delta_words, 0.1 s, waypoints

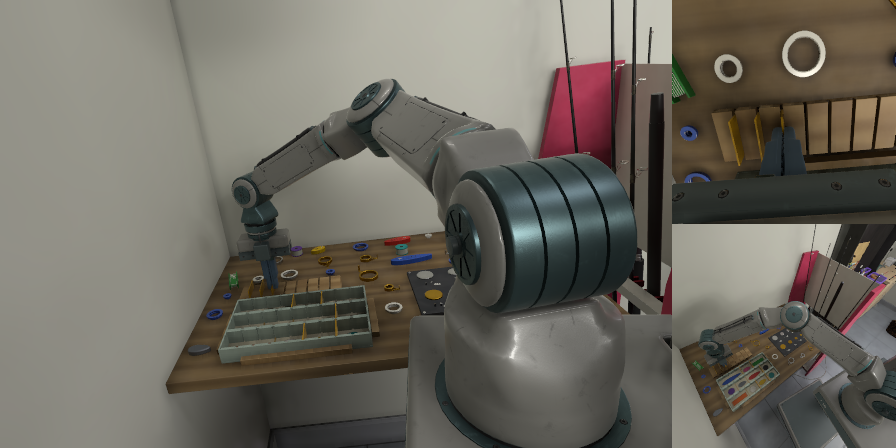R -203 455 871, 1 100 0, 100 -1 1, 1. Base. Camera 485, -4 35 93, 99 12 0

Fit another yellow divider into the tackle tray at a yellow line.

R up 2 tipaway 0 close 1 B500500500
